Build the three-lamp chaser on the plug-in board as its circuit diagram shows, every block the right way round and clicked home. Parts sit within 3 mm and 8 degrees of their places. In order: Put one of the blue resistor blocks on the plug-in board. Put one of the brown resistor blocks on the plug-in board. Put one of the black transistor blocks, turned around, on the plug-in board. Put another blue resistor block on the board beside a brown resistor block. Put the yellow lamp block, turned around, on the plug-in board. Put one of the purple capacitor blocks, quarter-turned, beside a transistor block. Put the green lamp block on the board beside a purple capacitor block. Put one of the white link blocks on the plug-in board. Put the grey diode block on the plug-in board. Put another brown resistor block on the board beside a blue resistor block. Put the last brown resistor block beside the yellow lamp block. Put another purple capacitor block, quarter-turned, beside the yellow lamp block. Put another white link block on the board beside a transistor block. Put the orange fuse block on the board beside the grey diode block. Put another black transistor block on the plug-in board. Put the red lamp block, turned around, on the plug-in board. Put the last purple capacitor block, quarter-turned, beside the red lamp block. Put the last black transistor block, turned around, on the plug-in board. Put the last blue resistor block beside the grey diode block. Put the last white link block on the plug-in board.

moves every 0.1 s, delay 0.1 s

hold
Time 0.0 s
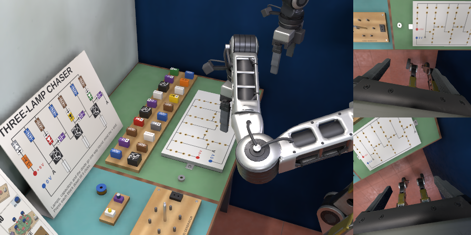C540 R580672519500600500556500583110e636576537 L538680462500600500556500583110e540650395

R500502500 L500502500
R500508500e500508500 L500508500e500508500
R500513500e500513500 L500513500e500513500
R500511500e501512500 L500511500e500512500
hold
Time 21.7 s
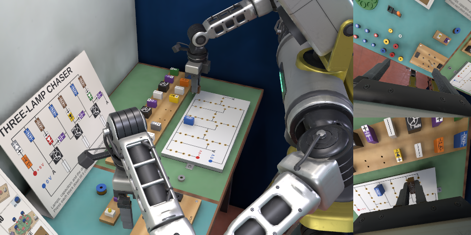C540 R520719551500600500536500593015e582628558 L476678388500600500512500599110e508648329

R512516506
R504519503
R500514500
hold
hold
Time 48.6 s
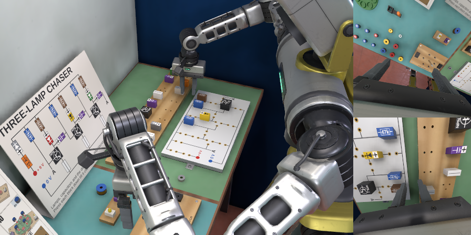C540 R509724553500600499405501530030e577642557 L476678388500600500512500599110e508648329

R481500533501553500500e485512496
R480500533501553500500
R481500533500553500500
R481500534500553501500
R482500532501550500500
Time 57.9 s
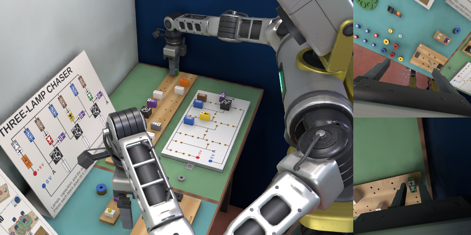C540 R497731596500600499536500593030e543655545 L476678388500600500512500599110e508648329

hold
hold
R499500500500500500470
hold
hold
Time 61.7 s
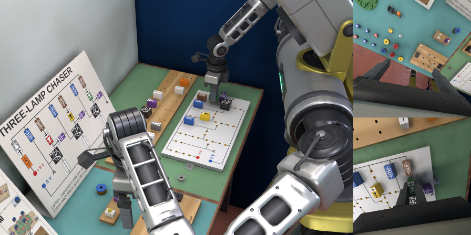C540 R533729548500600500536500593015e583623558 L476678388500600500512500599110e508648329

R500510500
R500507500
hold
R500502500
R500500500
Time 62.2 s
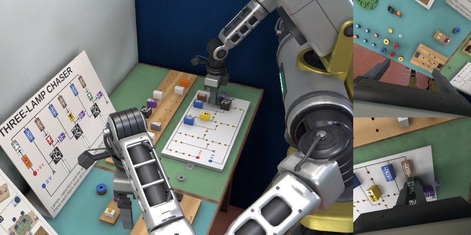C540 R533731548500600500536500593015e583625558 L476678388500600500512500599110e508648329

R500499500
hold
hold
R500499500500500500515
hold
hold
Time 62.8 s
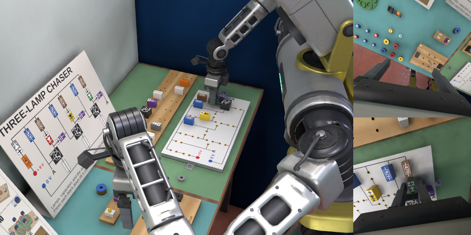C540 R533731548500600500536500593030e583624558 L476678388500600500512500599110e508648329

hold
R500494500
R500484500
R495480502
R486486506
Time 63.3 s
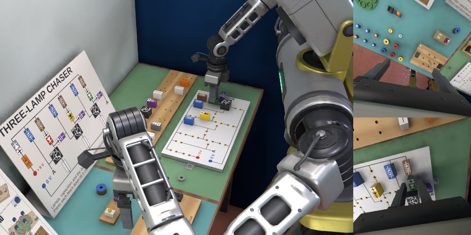C540 R533725549500600500536500593030e583620558 L476678388500600500512500599110e508648329

R472493514
R457498521
R449500526
R447501526
R456501522e474547491
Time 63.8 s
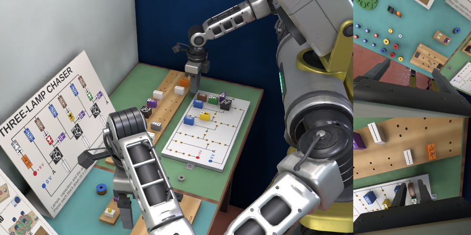C540 R511724560500600500536500593030e578642557 L476678388500600500512500599110e508648329

R469503514
R482503509
hold
hold
hold
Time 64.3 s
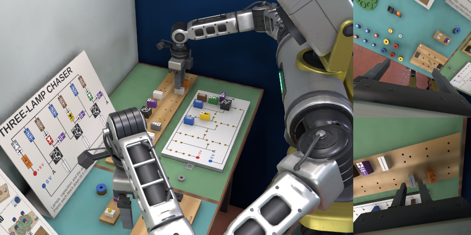C540 R502725564500600500536500593030e571650555 L476678388500600500512500599110e508648329

R500510500
R499519500
R500518500
R500511500
R500505500
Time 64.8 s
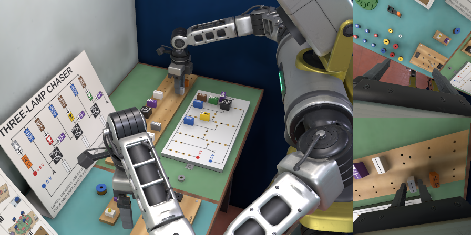C540 R502731564500600500536500593030e570654554 L476678388500600500512500599110e508648329

hold
hold
R500500500500500500470
hold
hold
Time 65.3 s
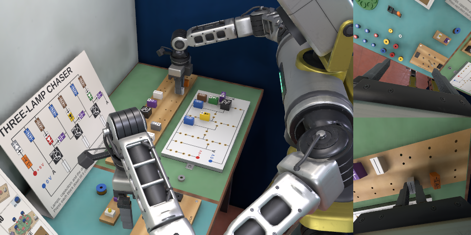C540 R502732564500600500536500593015e570654553 L476678388500600500512500599110e508648329

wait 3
R500493500
R500485500
R500479501
R501477499
R505478494
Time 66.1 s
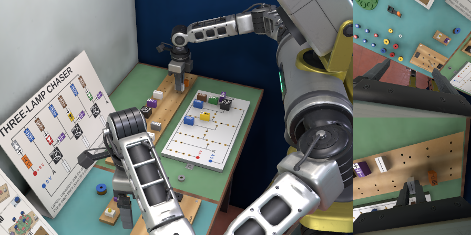C540 R502725564500600500536500593015e571650555 L476678388500600500512500599110e508648329

R511481488
R520489479
R528496471
R536500463
R540500458
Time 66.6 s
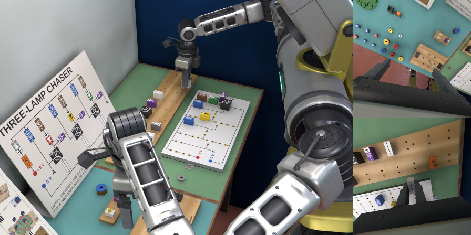C540 R510719556500600501536499593015e578640558 L476678388500600500512500599110e508648329

R542500456
R543501455
R543501456
R541500457
R536500461
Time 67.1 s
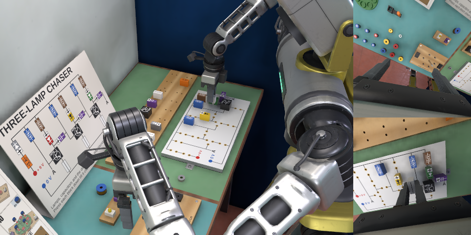C540 R534719530500600501536500593015e583618558 L476678388500600500512500599110e508648329

R531501467
R522505477
R514510486
R506517493
R502520498
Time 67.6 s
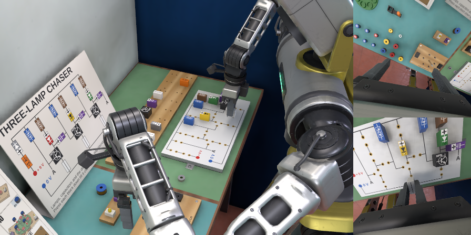C540 R546722517500600500536500593015e583622558 L476678388500600500512500599110e508648329

R500514500
hold
R500500501
hold
hold
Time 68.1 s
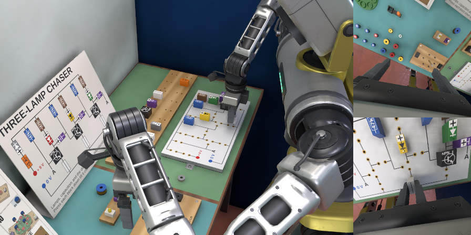C540 R546726516500600500536500593015e583626558 L476678388500600500512500599110e508648329

R500502500
R500505500
R500509500
R501510500
R500511500
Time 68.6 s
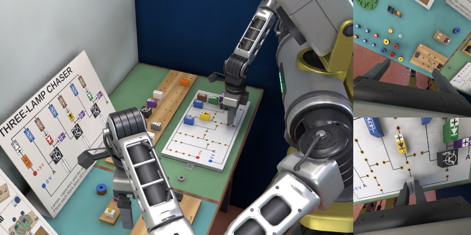C540 R546729516500600500536500593015e583629558 L476678388500600500512500599110e508648329

R500510500
R500507500
hold
R499502501
R499500501
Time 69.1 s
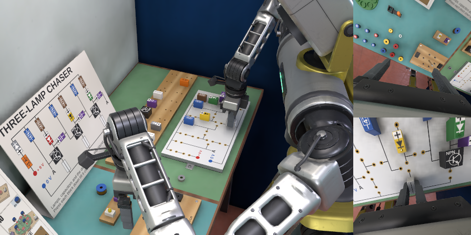C540 R546731516500600500536500593015e583630558 L476678388500600500512500599110e508648329

R499499501
hold
hold
R499499501500500500515
hold
hold
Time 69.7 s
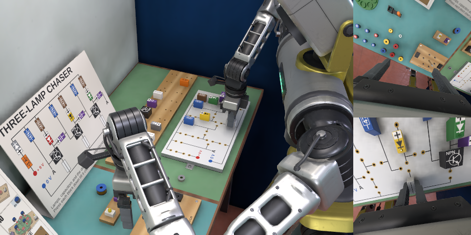C540 R546731517500600500537500593030e583630558 L476678388500600500512500599110e508648329

R500500500
R500498500
R500489499
R499481499
R493482499
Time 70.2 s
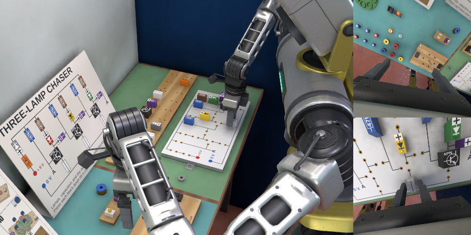C540 R546728516500600500537500593030e583628558 L476678388500600500512500599110e508648329

R484489499
R471496498
R460499497
R449500495
R443500495e478558489
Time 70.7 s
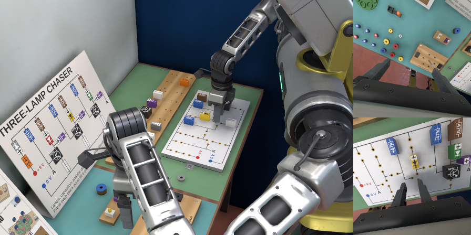C540 R529724516500600500536500593030e580641557 L476678388500600500512500599110e508648329

R440500494e469554484
R440500494
R440500494
R441500495
R447500496
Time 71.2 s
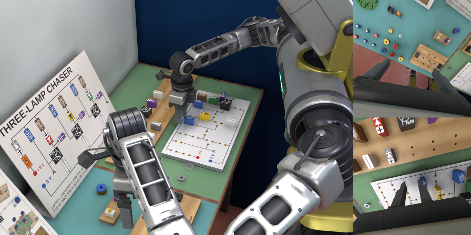C540 R497724513501600500536500593030e560664547 L476678388500600500512500599110e508648329

R456501496
R470503498
R481504499
R491503500
R497501500
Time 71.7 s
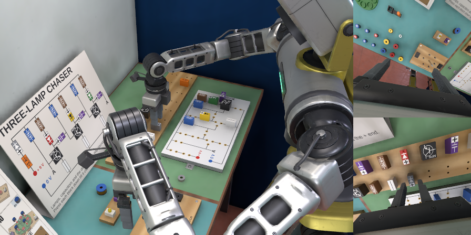C540 R482725512500600500536500593030e549668540 L476678388500600500512500599110e508648329

hold
hold
R500510500
R500519500
R500518500
R500511500
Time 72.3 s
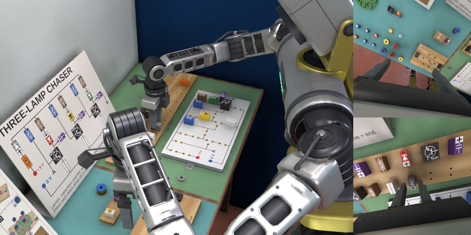C540 R482730512500600500536500593030e549670539 L476678388500600500512500599110e508648329

hold
hold
hold
R500500501500500500470
hold
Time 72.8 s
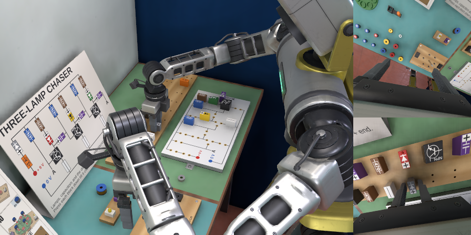C540 R482731512500600500536500593029e549670538 L476678388500600500512500599110e508648329

R500500500
hold
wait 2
R500493500
R500486500
R500479500
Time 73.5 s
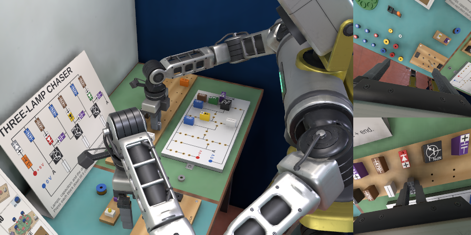C540 R482730512500600500536500593015e549670538 L476678388500600500512500599110e508648329

R501477499
R504478492
R509481483
R517489470
R524497459
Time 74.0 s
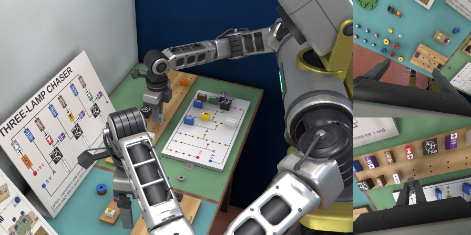C540 R486718505500600500536500593015e549668540 L476678388500600500512500599110e508648329

R527501455e499510493
R525501457
R519504468
R512510479
R506517490
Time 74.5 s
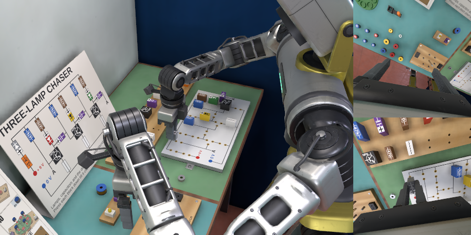C540 R496720487500600500536500593015e548673536 L476678388500600500512500599110e508648329

R502520497
R500513500
hold
hold
R500500501
R500501501
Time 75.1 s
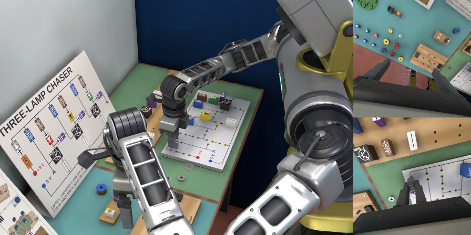C540 R497726485500600500536500593015e549675534 L476678388500600500512500599110e508648329

R500503500
R500506500
R500508500
R500510500
R500511500
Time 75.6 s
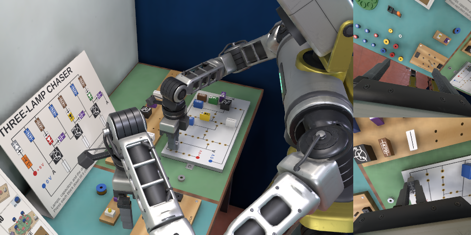C540 R497729485500600500536500593015e550676534 L476678388500600500512500599110e508648329

R500510500
R500507500
hold
R500502501
R500500501
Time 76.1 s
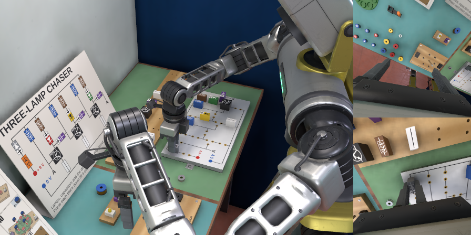C540 R497731485500600500536500593015e550677534 L476678388500600500512500599110e508648329

R500499500
hold
hold
R500499500500500500515
hold
hold
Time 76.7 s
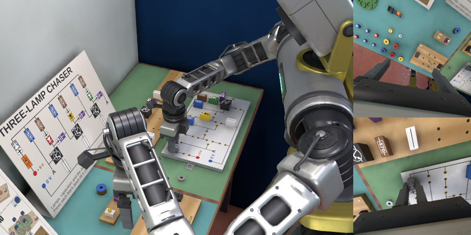C540 R497731485500600500536500593030e550677534 L476678388500600500512500599110e508648329

hold
R500494500
R500484500
R494481501
R482486501
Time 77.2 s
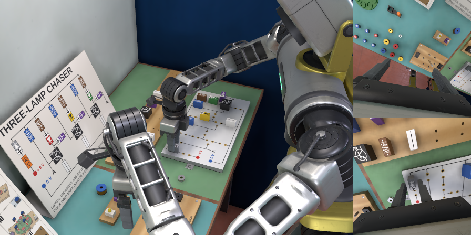C540 R496726485500600500536500593030e549675534 L476678388500600500512500599110e508648329

R466493500
R448497500
R447500500
R460503500
R478503501
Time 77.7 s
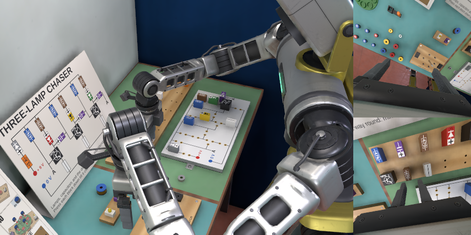C540 R476724486501600500536500593030e537674527 L476678388500600500512500599110e508648329

R491502501
hold
hold
hold
R500510500
R500518500
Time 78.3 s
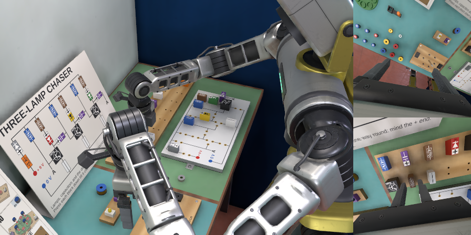C540 R472725486500600500536500593030e533674524 L476678388500600500512500599110e508648329

R500518499
R500511500
R500505500
hold
hold
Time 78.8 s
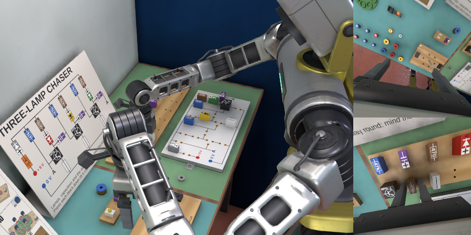C540 R472732486500600500536500593030e534676522 L476678388500600500512500599110e508648329

R500500500500500500470
hold
hold
hold
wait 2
R500493500
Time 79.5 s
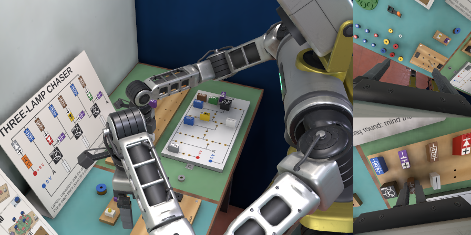C540 R472732486500600500536500593015e534676522 L476678388500600500512500599110e508648329

R500485500
R499479500
R501477501e497490507
R510478506
R521481513
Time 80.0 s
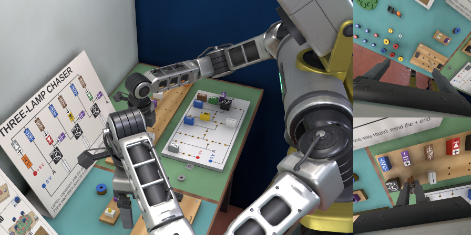C540 R472722486500600500536500593015e534672526 L476678388500600500512500599110e508648329

R537490524
R550497532
R556500534
R553501532
R540505524
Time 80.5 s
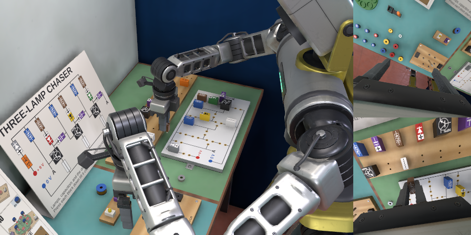C540 R495718500499600500536500593015e556667544 L476678388500600500512500599110e508648329

R525511516
R512517508
R504520503
R501514500
hold
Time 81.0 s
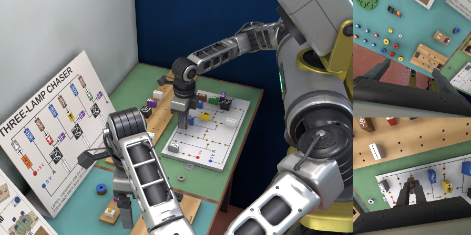C540 R505726506500600500536500593015e564665547 L476678388500600500512500599110e508648329

hold
hold
R499503500
R499505500
R500508500
R501510500
